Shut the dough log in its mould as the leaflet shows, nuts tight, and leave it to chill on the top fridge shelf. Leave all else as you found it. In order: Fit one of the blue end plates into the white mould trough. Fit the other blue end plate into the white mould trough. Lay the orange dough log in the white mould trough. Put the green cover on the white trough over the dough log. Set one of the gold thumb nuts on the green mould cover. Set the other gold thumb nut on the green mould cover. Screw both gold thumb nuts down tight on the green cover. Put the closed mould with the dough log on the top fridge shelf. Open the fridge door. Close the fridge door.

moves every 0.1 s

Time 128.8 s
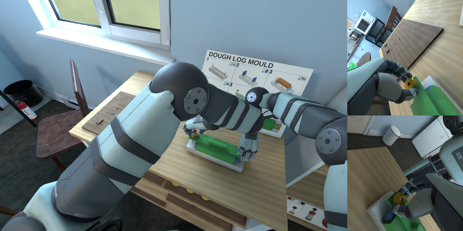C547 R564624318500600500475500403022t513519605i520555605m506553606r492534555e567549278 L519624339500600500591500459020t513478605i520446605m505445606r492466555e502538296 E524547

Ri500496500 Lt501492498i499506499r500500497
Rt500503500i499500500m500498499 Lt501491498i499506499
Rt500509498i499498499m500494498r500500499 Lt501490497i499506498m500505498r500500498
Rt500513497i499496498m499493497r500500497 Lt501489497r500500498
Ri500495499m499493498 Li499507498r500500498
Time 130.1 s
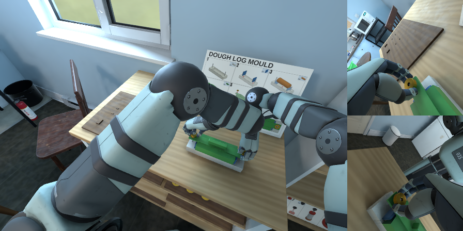C547 R564624318500600500475500403019t513521604i520554605m505552606r492534549e567549277 L519624339500600500591500459018t513477604i520447606m505445605r492464547e502538296 E524547

Rr500501498 Li498508497
R499499499500504499500 L499500499500504500500t501486496i498509497
R499499499500514499500 L500500499500514500500
R499499499500526500500 L499499499500526500500
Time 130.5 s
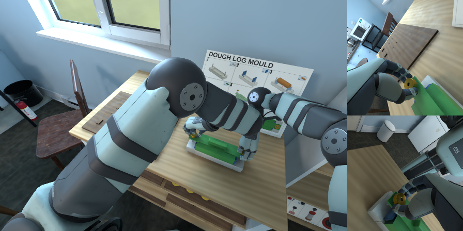C547 R564624318501600500462500408019t512521604i520554605m505552606r492535547e568548277 L519624339500600500585500447018t513477604i520447606m505445605r492464547e501536296 E524547

R499499499500541501500 L499499499500540500500m500507498
R499499499501551500500 L499499499500550500500
R500499498501554500500t501511497r500501500 L499499499500554500500
R500499499500554500500t502513497m500493497 L499499499500555500500
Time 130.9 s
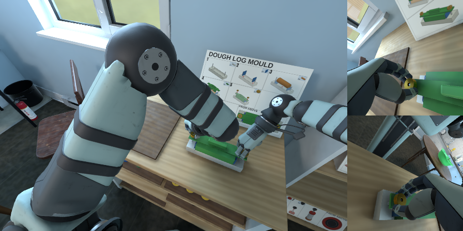C547 R564624318501600500414501449019t511521604i520553605m505552606r492535547e582543269 L519624339500600500536500407018t513477604i520447605m505446605r492464547e489525295 E524547

R499499499500554500500t502514496i499494498m500492496 L499499499500554500500
R499499499500554500500t503515496m500491496 L499499500500553500500
R499498499501553500500 L498499500500552500500e448496519
R500498499501551500500 L498499500500551500500
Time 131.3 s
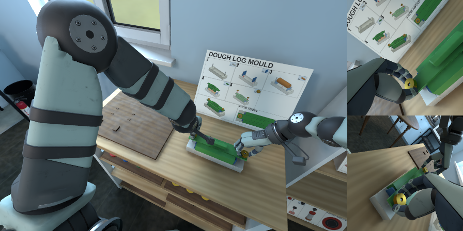C547 R564624318501600500406501535019t512521604i520553605m505552605r492536547e592535257 L519624338500600499450499413018t514477604i520447606m505446605r492464547e469520301 E524547

R500499499500550500500 L498499500501550500500
R499499499500549500500e504487481 L498499501500549500500
R499499499500551500500 L498500501500551500500
R499499499500553500500 L498500501500554500500
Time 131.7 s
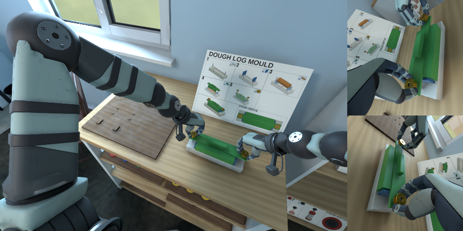C547 R564624318500600499456501590019t512521604i520553605m505552605r492536547e593528248 L520624338500600500405500470018t514477604i520447605m505446605r492464547e450525309 E524547

R499499499500553499500 L498499501500554500500
R499499499501553499500e466487517 L499499501500553501500
R499499499501551500500e466496523 L499500500500552501500
R499500499500550500500 L500500500500552501500
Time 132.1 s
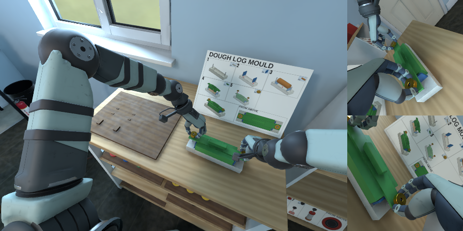C547 R564624317500600500530500595019t512521604i520553605m505552605r492536547e581523253 L519624339500600500412500547018t514477604i520447605m505446605r492464547e453533315 E524547

R499500500500552500500e447503529 L500499499500552501500
R499500500500554499500 L500499499500553500500t499485496m500505498
R499500500500554499500 L500499499500554501500
R499500499500555500500 L501499498500555501500
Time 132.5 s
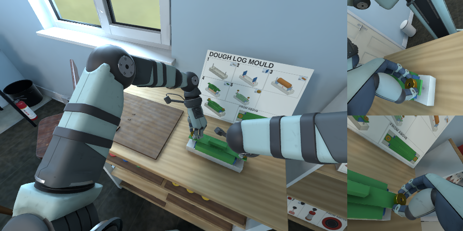C547 R565624318501600500589499546018t512521604i519553605m505552605r492536547e560525264 L519624339501600500472501596018t513478604i520447605m505446605r492464547e469541318 E524547

R499500499500556500500 L501499498501555501500
R498500499499555500500 L501499498501554501500
R498500499500549500500e482536524 L502499497501548501500
R498500499500536501500 L502499497500537501500
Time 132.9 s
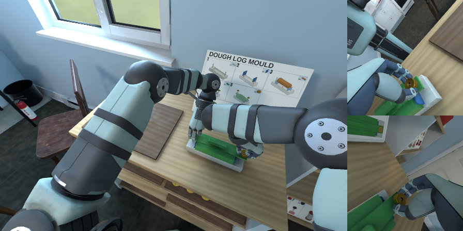C547 R565624318501600501596499473018t512522604i520553605m505552606r492536547e549537273 L519624339500600500543500590018t514478604i520447606m505446605r492464547e486547314 E524547

R497500498500520501500 L502499497500525501500
R497500498 L501499497
Re500507504 L501499497501502500500
Lt498485496
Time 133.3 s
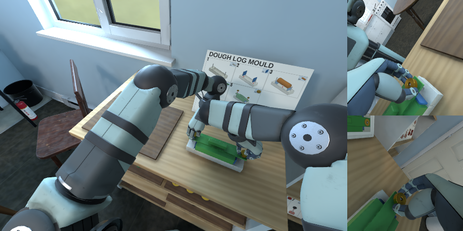C547 R564624317502600501593499463018t512522604i520554605m505552606r492536547e548541276 L519624339500600499557501582018t514477604i520447606m505446605r492464547e490548312 E524547

L501499498
hold
Rt501507499i500496499m500495498 Lt499493498i499505499m500502499
Rt499500500i500499500m500499500 Lt501500500i500500501m500501500
Rt500499500i500501500m500501500 Lt500501500i500499500m500499500
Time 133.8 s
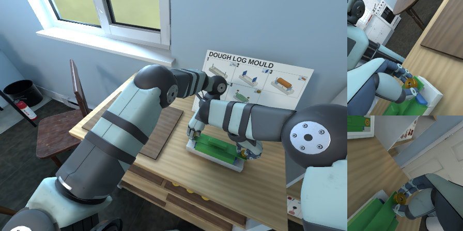C547 R564624318501600501593499463021t512521604i520555605m505554606r492536547e549541276 L519624339500600499557500582020t515479605i520445606m505445606r492464547e490548312 E524547

hold
Rt500499500i499501500m500500499 Lt499501500i500499499m500499500
Rm500500499 Lm500499500
R499500499499493500500t500495500i500504500m500504500 L500500498500493500500t500505500i499495500m500495500
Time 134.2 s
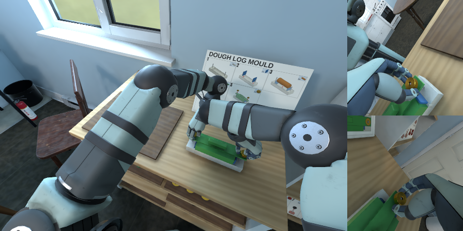C547 R564624318501600500593499464024t512520604i519557606m505556606r492536547e548541276 L519624339500600500556500583023t514480605i520443606m505444606r492464547e490548312 E524547

R499500499500483500500i500506499m500509499r500499504e501487493 L499500499500482500500t499506500i499492500m500493500r500501504
R500499499500470500500t500497500i500506499m500509499 L498499499500469499500t499503500r500502505
R500499498500457500500i500502500m500504500r500499505 L499499499500456499500i500497500r500502506
R499499498500449501500m500500501r500499504 L500499499500448500500i500501500r500501504
